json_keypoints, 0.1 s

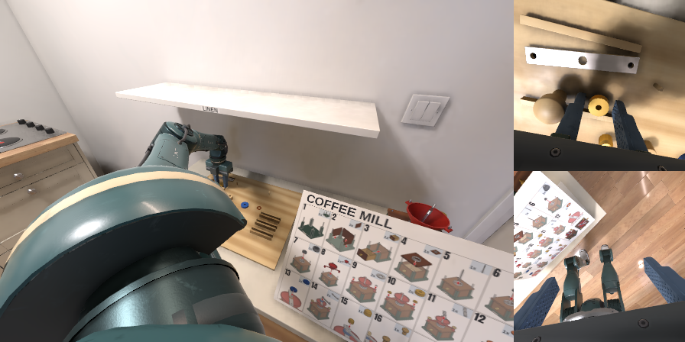R 391 -143 418, 0 0 -100, 0 -100 0, 110. L 308 734 23, 0 0 -100, 53 -85 0, 35. Base. Head 57 34. Camera 77 74 558, 45 69 -56, 84 -54 0
{"right": {"points": [391.3, -142.9, 538.1, 391.3, -77.8, 418.1, 391.3, -207.8, 418.1]}, "left": {"points": [308.5, 734.4, 143.0, 322.9, 710.5, 23.0, 293.5, 757.5, 22.9]}, "base": [0.0, 0.0, 0.000], "head": [0.998, 0.599]}

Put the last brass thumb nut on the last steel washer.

{"left": {"points": [308.4, 734.6, 143.3, 313.5, 725.3, 23.3, 302.7, 742.7, 23.2]}, "base": [0.1, -0.1, 0.000]}
